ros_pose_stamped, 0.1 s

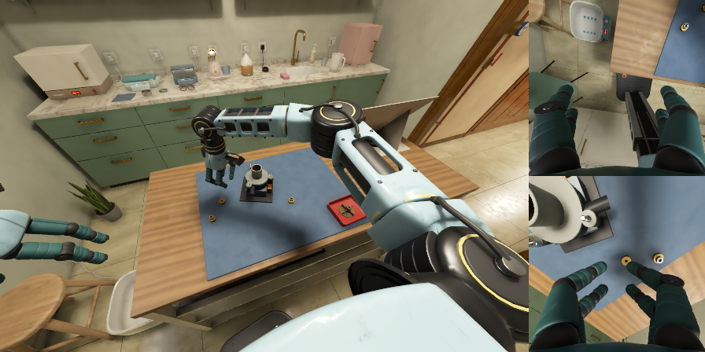R 558 -109 128, 0 0 -100, -64 77 0, 25, tips 19 -21 131, 19 21 131, -19 21 131, -19 -21 131. L 352 214 296, 0 0 -100, 0 -100 0, 112, tips 19 66 131, 19 -66 131, -19 -66 131, -19 66 131. Base. Head -28 47. Camera 124 -37 585, 60 -33 -73, -47 -88 0
right_pose: {position: {x: 0.5585, y: -0.1088, z: 0.1276}, orientation: {x: -0.342, y: 0.940, z: -0.002, w: 0.001}}
right_gripper: {position: 0.0250}
right_thumb: {thumb_x: 0.0187, thumb_y: -0.0207, thumb_z: 0.1311}
right_index: {index_x: 0.0186, index_y: 0.0205, index_z: 0.1305}
right_middle: {middle_x: -0.0186, middle_y: 0.0207, middle_z: 0.1308}
right_ring: {ring_x: -0.0186, ring_y: -0.0210, ring_z: 0.1310}
left_pose: {position: {x: 0.3522, y: 0.2136, z: 0.2956}, orientation: {x: 1.000, y: 0.000, z: -0.001, w: 0.000}}
left_gripper: {position: 0.1117}
left_thumb: {thumb_x: 0.0186, thumb_y: 0.0661, thumb_z: 0.1310}
left_index: {index_x: 0.0186, index_y: -0.0661, index_z: 0.1311}
left_middle: {middle_x: -0.0186, middle_y: -0.0661, middle_z: 0.1311}
left_ring: {ring_x: -0.0186, ring_y: 0.0661, ring_z: 0.1310}
base: {forward: 0.0000, left: 0.0000, turn_left: 0.000}
head: {pan: -0.494, tilt: 0.812}

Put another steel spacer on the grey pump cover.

right_pose: {position: {x: 0.5273, y: -0.0503, z: 0.1084}, orientation: {x: -0.446, y: 0.895, z: 0.001, w: -0.002}}
right_thumb: {thumb_x: 0.0187, thumb_y: -0.0210, thumb_z: 0.1307}
right_index: {index_x: 0.0186, index_y: 0.0213, index_z: 0.1305}
right_middle: {middle_x: -0.0186, middle_y: 0.0208, middle_z: 0.1308}
right_ring: {ring_x: -0.0186, ring_y: -0.0204, ring_z: 0.1308}
left_pose: {position: {x: 0.3522, y: 0.2136, z: 0.2955}, orientation: {x: 1.000, y: 0.000, z: -0.001, w: 0.000}}
base: {forward: 0.0000, left: -0.0001, turn_left: 0.000}
head: {pan: -0.491, tilt: 0.812}
